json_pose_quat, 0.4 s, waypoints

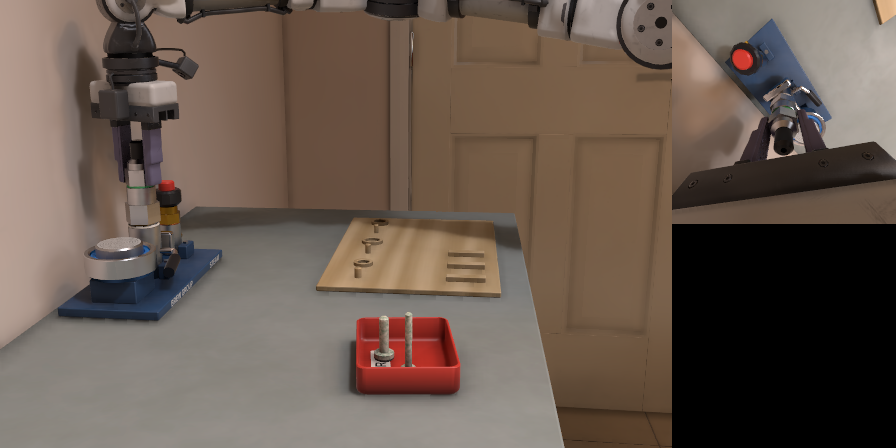R 901 57 155, 0 0 -100, -93 38 0, 38. Base. Camera 474 1038 360, 16 -95 -26, -99 -16 -2
{"arm": {"position": [0.901, 0.057, 0.155], "rotation": [0.001, -0.558, 0.830, -0.002], "gripper": 0.038}, "base": [0.000, 0.000, 0.000]}

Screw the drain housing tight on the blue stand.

{"arm": {"position": [0.899, 0.056, 0.155], "rotation": [0.006, -0.634, 0.773, 0.001], "gripper": 0.050}}
